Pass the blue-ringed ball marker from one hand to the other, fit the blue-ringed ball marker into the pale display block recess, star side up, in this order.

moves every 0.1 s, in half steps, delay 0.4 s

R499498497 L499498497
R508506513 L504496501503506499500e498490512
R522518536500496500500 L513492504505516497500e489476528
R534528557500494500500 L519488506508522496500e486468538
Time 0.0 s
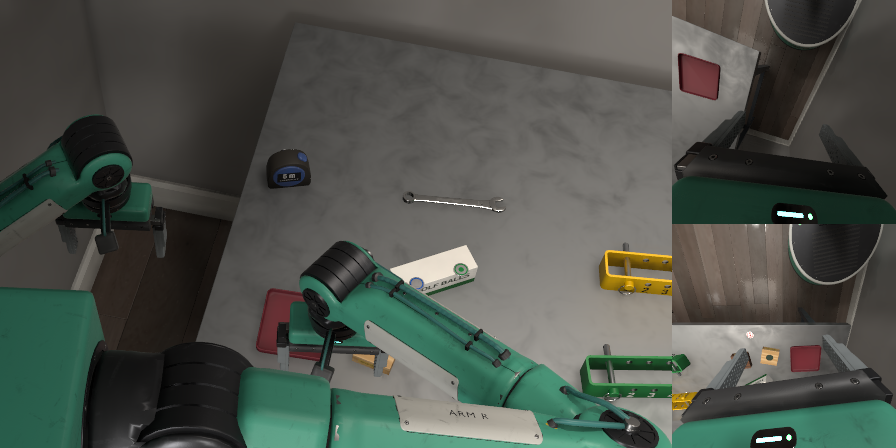C556 R515828414500600499400500502110e580753351 L442830458500600499400500502110e366810418

R543536570500494500460 L520488509508524496500e485464539
R547540576501494498460 L518488508508524496500e487462540
R492492487500500500460 L499498497500500500500
R468472454500504500476 L499498497
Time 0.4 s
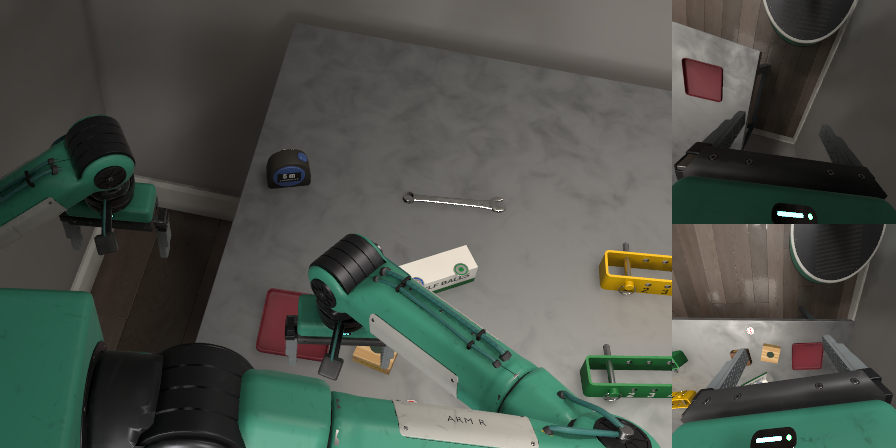C556 R521833424499600499400499499099e578760351 L446829459502600503401501514110e364806423

R483484474
hold
hold
R512510521500498500500 L525506506500500494500e507482517
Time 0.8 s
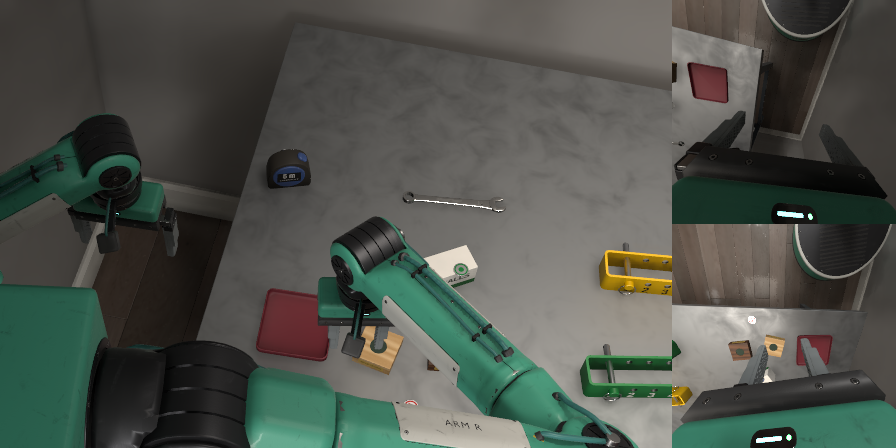C556 R522834425499600499400499499046e578763352 L446829459502600503401501515110e364805424

R528522544500496500500 L553512512499500489500e523476522
R539532563500494500500 L574516519500500487500e544482512
R544538573503494499500 L587520523501500484500
R547540576503494499500 L593520525502502482500
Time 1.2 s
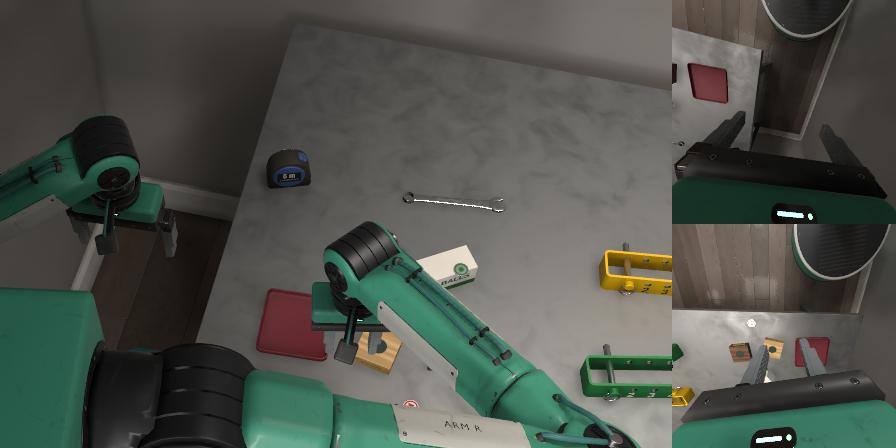C556 R523835427499600499400499499046e577765353 L448829460503600503401503515110e364804425

R549540576503494499500 L591518524502504482500
R549538578503494499500 L577506522505514485500
R549538578503494499500 L560496517511524487500
R547538578503492499500 L540488513514530490500
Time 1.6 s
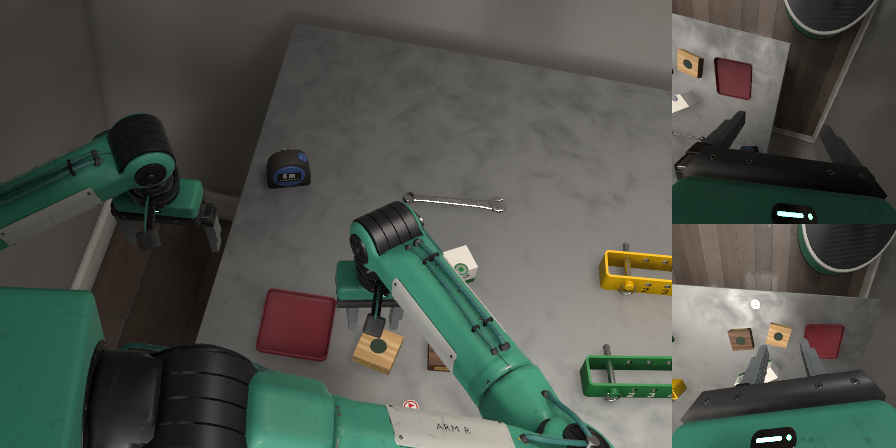C556 R533843442499600499400499494046e572776359 L467834465514599503402513516110e376800426

R544540575501492498500 L525482508515530492500
R539538563 L517478505514530494500
R531538548503496499500 L513478504514532496500
R519540527 L513478504514532496500
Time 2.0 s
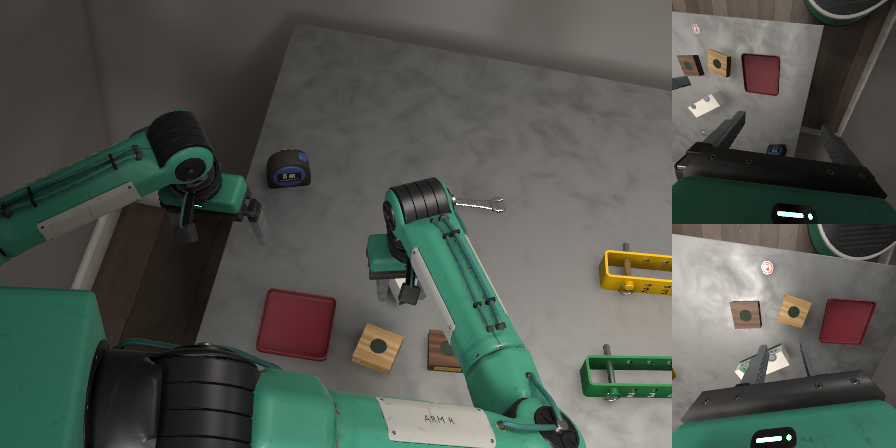C556 R545854462499600499401499488046e565785370 L481834470524597506409521535110e384797427

R508536509 L512480502512528495500
R500520500 L506486500508518496500
hold
hold
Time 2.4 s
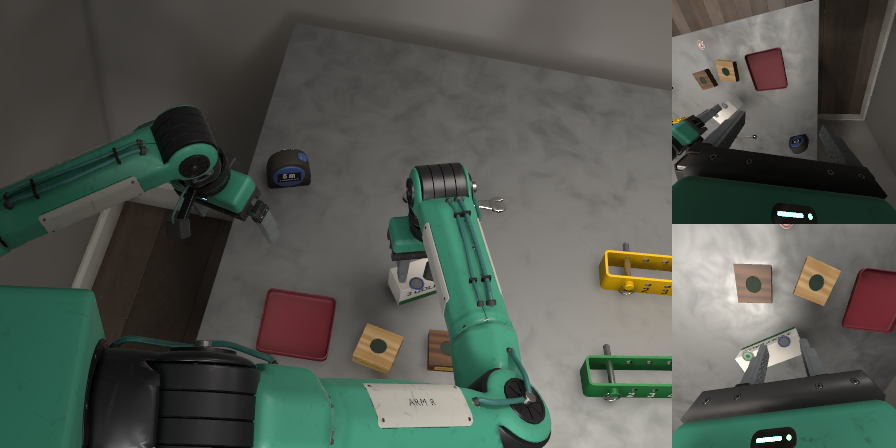C556 R550862472499600499401499485046e559791380 L484830471529595509419519555110e384794429

hold
hold
hold
hold
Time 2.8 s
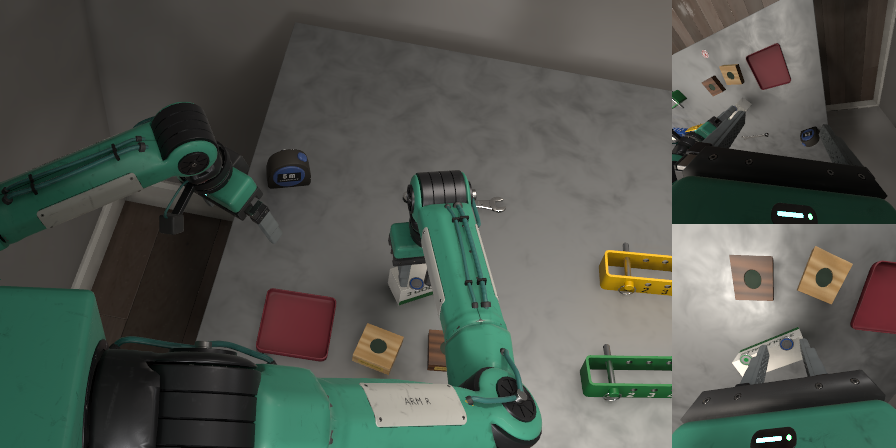C556 R551865472500600500401500486046e558792380 L485829471531594510424519562110e383793430

R497494497 L495496496
hold
L497498497
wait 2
R495510503500500500486
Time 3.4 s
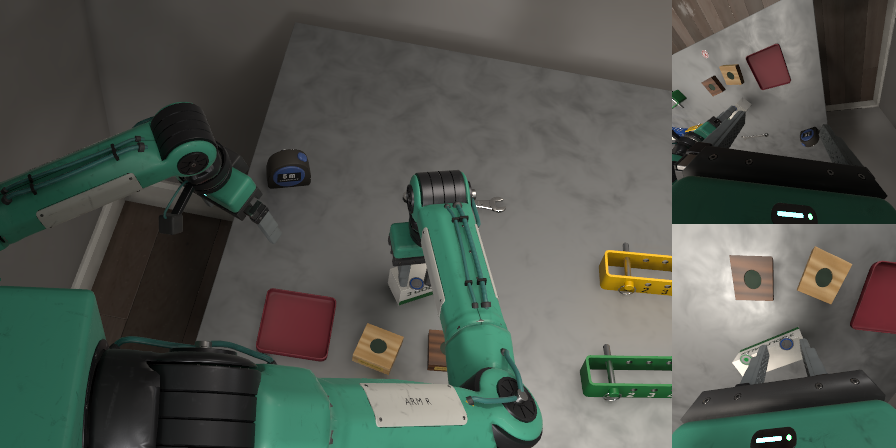C556 R551864472500600500401500486046e558792380 L485829471531595510424519562110e383793430

R492524506
R492526504
R496520499
R497510497
hold
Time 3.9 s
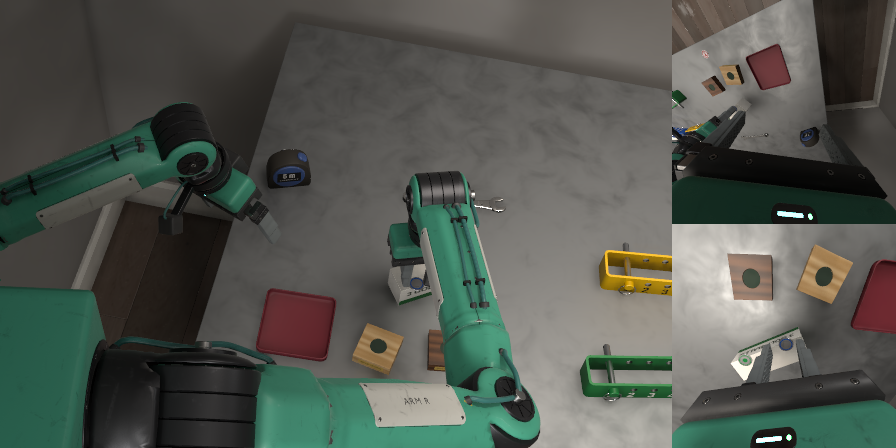C556 R550867473499600500401499486032e557793381 L485829471531595510424519562110e383793430

R497502497
hold
hold
hold
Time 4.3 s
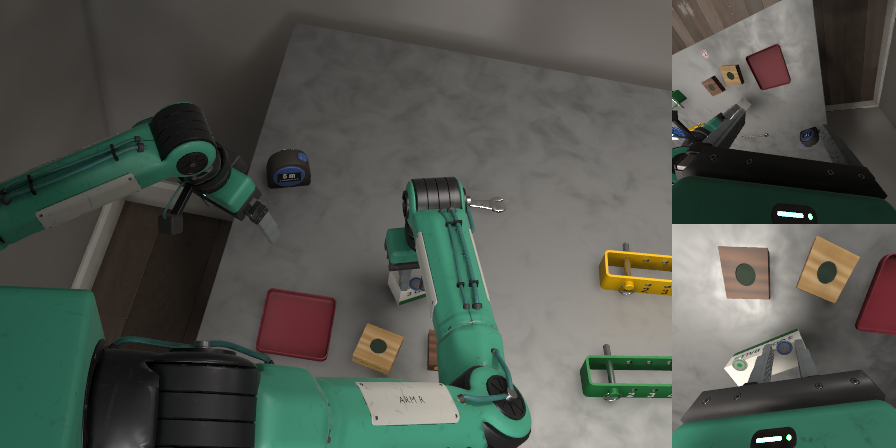C556 R550870473500600500401500486032e556794381 L485829471531595510424519562110e383793430

hold
R497500497
R497498497500500500497
hold
R497498497500500500497
hold
R499498497500500500497
hold
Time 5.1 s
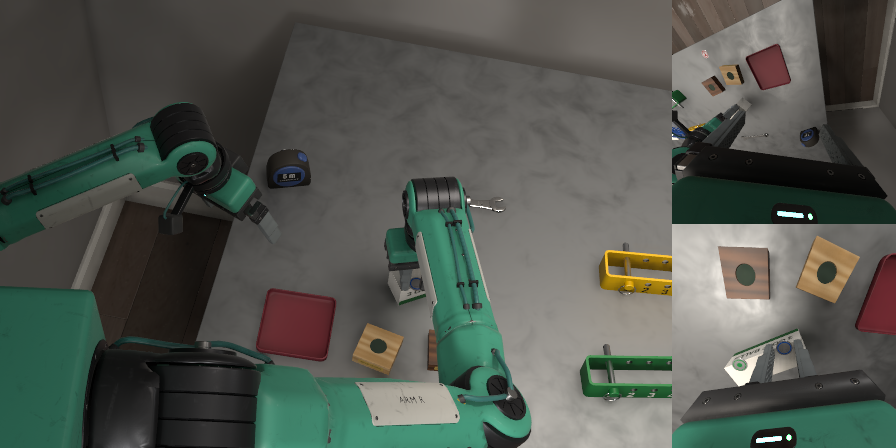C556 R550870473500600500401500486029e556794381 L485829471531595510424519562110e383793430

R499498497500500500497
hold
hold
R497498497500500500496
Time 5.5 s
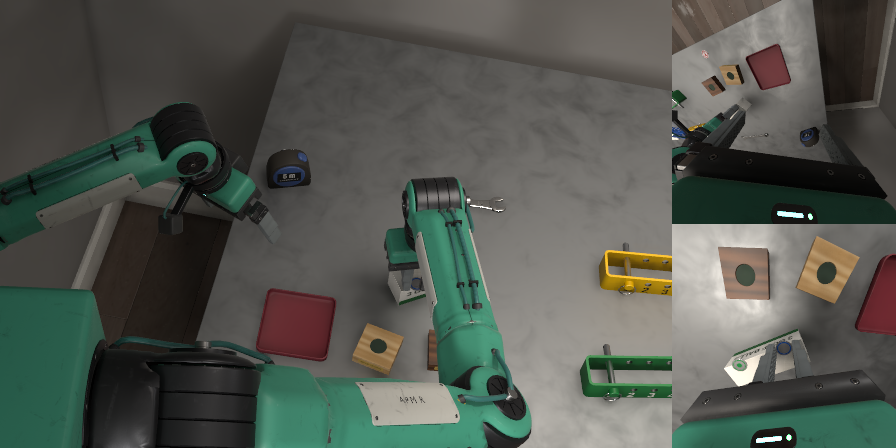C556 R550870473500600500401500485023e556794381 L485829471531595510424519562110e383793430

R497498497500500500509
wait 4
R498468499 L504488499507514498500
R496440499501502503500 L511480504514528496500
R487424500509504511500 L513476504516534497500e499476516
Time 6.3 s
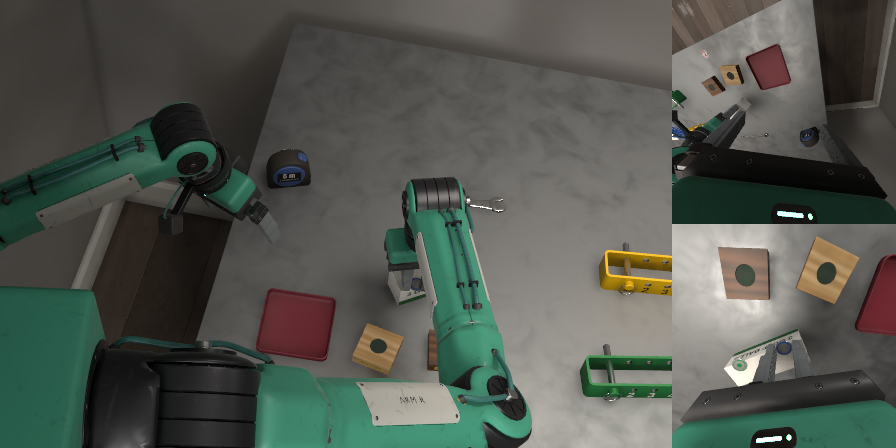C556 R550870473500600500401500485023e556794381 L485829471531595510424519562110e383793430

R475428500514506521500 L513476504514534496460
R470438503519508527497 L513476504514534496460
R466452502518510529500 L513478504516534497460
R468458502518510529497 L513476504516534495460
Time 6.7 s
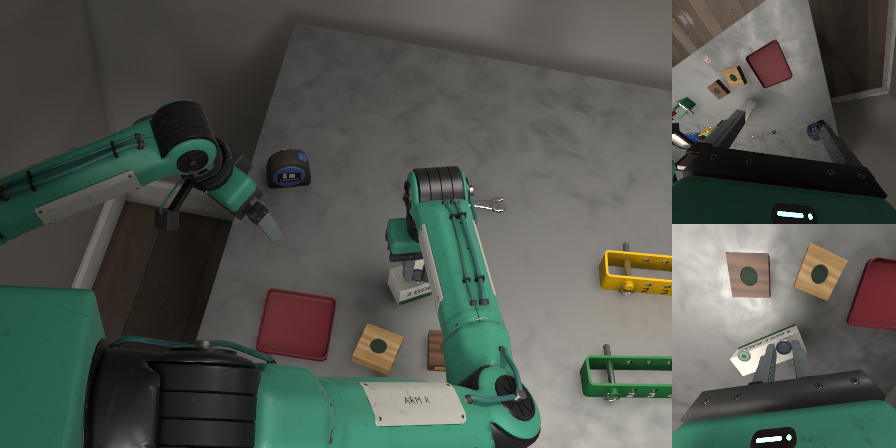C556 R548858473494600504401495487022e559791379 L488825472535593512438514577110e382791432

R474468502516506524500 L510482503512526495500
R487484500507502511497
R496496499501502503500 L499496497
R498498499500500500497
